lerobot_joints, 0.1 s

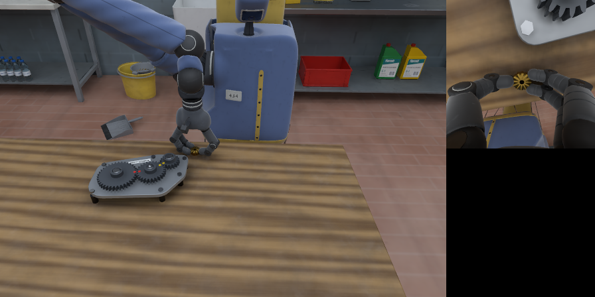R joints 146 38 -121 140 -61 32 -67, 480 -161 865, 0 0 -100, -26 -97 0, 23, tips 0 -24 157, 15 22 160, -15 22 160. Torso joints 383. Base. Camera 1334 2 1546, -79 -7 -61, -8 100 0
{"j1.pos": 146.3, "j2.pos": 38.1, "j3.pos": -120.8, "j4.pos": 140.3, "j5.pos": -61.5, "j6.pos": 32.4, "j7.pos": -66.5, "grip.pos": 15, "thumb_x.pos": 0.0, "thumb_y.pos": -23.8, "thumb_z.pos": 157.4, "index_x.pos": 15.2, "index_y.pos": 21.6, "index_z.pos": 159.9, "middle_x.pos": -15.2, "middle_y.pos": 21.5, "middle_z.pos": 159.7, "t1.pos": 382.7, "forward.pos": 0.0, "left.pos": 0.0, "turn_left.pos": 0.0}

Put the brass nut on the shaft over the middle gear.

{"j1.pos": 147.2, "j2.pos": 38.3, "j3.pos": -120.2, "j4.pos": 139.9, "j5.pos": -62.0, "j6.pos": 34.0, "j7.pos": -66.9, "grip.pos": 5, "thumb_x.pos": 0.0, "thumb_y.pos": -14.9, "thumb_z.pos": 153.7, "index_x.pos": 15.2, "index_y.pos": 13.7, "index_z.pos": 156.9, "middle_x.pos": -15.2, "middle_y.pos": 12.7, "middle_z.pos": 156.2, "t1.pos": 382.8, "forward.pos": 0.0, "left.pos": 0.1, "turn_left.pos": 0.0}
